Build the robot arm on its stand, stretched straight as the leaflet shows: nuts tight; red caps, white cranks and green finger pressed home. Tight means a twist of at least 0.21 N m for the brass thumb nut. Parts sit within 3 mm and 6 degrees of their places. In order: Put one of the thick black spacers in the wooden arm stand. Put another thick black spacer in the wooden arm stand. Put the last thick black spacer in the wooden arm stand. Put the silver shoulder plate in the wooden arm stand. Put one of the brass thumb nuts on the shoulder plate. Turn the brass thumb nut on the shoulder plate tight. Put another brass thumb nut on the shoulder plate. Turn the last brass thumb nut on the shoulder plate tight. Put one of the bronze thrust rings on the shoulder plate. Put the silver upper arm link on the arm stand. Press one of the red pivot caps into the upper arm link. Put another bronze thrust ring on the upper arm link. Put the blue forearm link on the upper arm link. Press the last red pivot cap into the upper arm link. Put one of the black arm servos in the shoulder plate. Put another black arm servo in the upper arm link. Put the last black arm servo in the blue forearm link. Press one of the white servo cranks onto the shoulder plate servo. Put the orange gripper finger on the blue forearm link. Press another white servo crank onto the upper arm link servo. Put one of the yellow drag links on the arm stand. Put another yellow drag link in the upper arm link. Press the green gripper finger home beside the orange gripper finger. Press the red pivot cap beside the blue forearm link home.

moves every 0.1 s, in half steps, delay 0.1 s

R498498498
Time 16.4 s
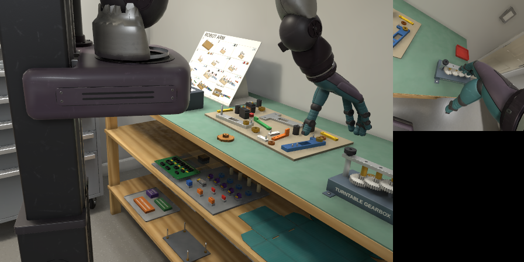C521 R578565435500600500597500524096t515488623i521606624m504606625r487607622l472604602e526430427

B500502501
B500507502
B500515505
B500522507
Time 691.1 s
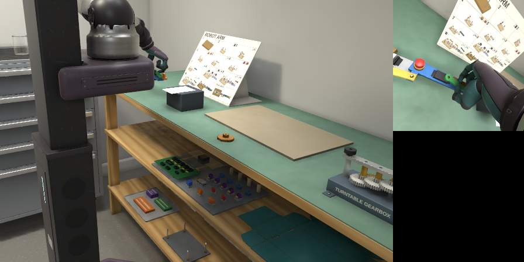C521 R462588660494600501591505541003t518534606i518557608m507545562r490543556l478542551e400503573

hold
hold
hold
R500494498
R500490498
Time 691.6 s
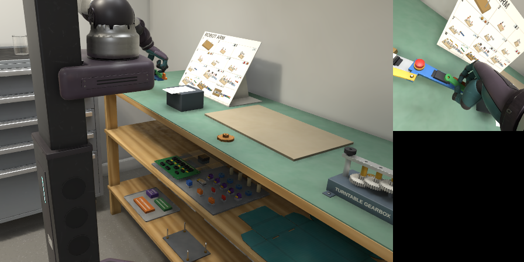C521 R462588660494600501591505541003t518534606i518557608m507545562r490543556l478542551e400503573

R500484498
R500482496
R500484496
hold
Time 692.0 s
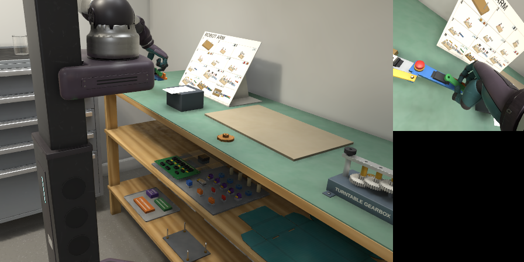C521 R462586660494600501591505541003t518534606i518557608m507545562r490543556l478542551e400502573

hold
hold
hold
R502500498494500497500
R502500500487500495500
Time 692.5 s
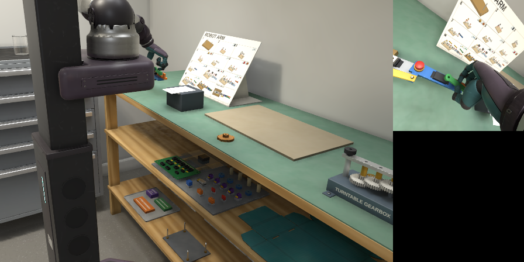C521 R462585660494600501591505541003t518534606i518557608m507545562r490543556l478542551e400501572

R502502500
R502502500
hold
hold
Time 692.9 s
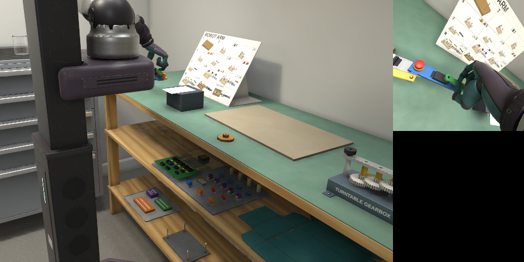C521 R462586660496600496591505541003t518534606i518557608m507545562r490543556l478542551e401503574

hold
R500500496500498498500
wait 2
R500498496
hold
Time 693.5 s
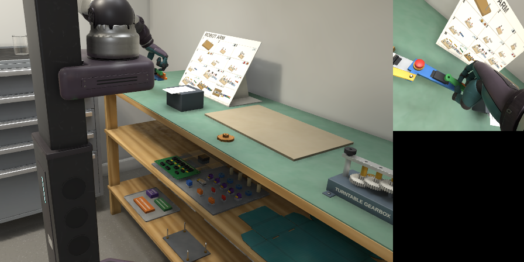C521 R462586660497600495591505542003t518534606i518557608m507545562r490543556l478542551e401503573

hold
R500500496t499505497
R500502496500500502500
R500504498
R500504498
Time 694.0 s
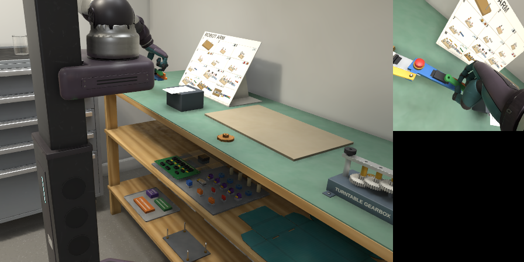C521 R462586659497600495591505542003t518534606i518558608m507545562r490543556l478542551e401503573

R500506498
R500508498
hold
hold
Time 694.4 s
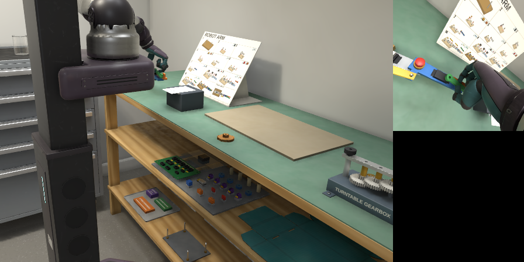C521 R462588659496600495591506542002t517534606i518558608m507545562r490543556l478542551e401504574

hold
hold
R502498498
hold
